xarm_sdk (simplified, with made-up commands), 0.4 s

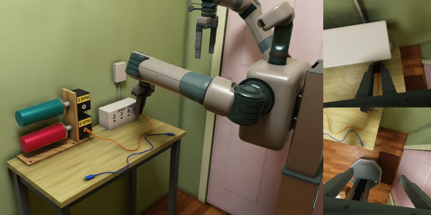R 415 -149 402, 0 0 -100, 0 -100 0, 128. L 726 -55 52, 24 -2 -97, -9 -100 0, 17. Base. Camera -208 1155 712, 50 -77 -38, -83 -56 4
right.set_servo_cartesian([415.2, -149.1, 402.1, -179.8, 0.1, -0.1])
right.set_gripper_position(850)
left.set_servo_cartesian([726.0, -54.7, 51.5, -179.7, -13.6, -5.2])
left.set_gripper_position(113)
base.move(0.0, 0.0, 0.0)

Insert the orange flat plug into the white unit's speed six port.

right.set_servo_cartesian([416.7, -149.3, 401.5, -179.9, 0.2, -0.1])
left.set_servo_cartesian([738.7, -55.4, 51.3, -180.0, -15.8, -5.1])
left.set_gripper_position(0)
base.move(0.1, -0.1, 0.0)
